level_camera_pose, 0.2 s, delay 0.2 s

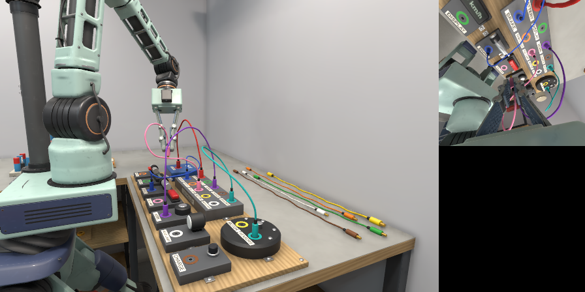R -157 134 783, 9 87 -48, 99 -1 17, 11. Base. Camera 309, 0 17 99, 100 -1 0
R461534446509587452599499517011 B500500500

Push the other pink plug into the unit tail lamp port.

R456554432509583444599501517000
